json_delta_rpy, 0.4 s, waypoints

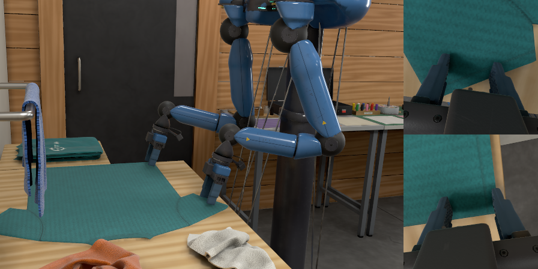R 387 -308 822, 30 0 -95, 0 -100 0, 56. L 292 143 822, 30 0 -95, 0 -100 0, 56. Base. Camera 809 1505 1384, -33 -92 -23, -94 32 4

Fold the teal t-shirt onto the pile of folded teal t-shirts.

{"right": {"position": {"x": 1.1, "y": -0.4, "z": -4.4}}, "left": {"position": {"x": 1.2, "y": 0.5, "z": -5.1}}, "base": {"forward": 0.0, "left": 0.1, "turn_left": 0.0}}
